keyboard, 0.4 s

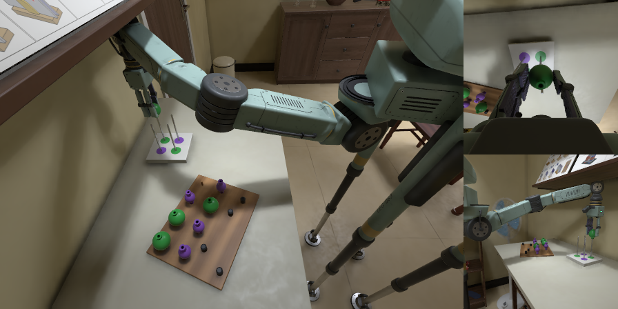R -289 410 626, 0 100 0, 11 0 99, 44. Base. Camera 583, -3 72 69, 100 4 0

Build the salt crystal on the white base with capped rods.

> f65 x4
